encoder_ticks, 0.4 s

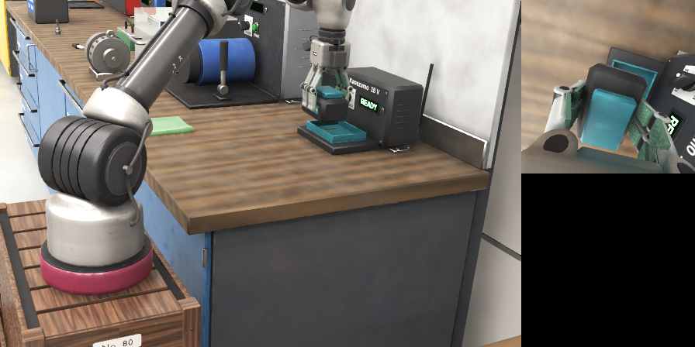R joints -35 49 53 0 78 -54, 891 276 106, -1 0 -100, 100 -2 -1, 74. Camera 57 -1091 521, 41 84 -36, 90 -42 5
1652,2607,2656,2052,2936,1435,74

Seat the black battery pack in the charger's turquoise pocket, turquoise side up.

1658,2639,2602,2047,2957,1418,64
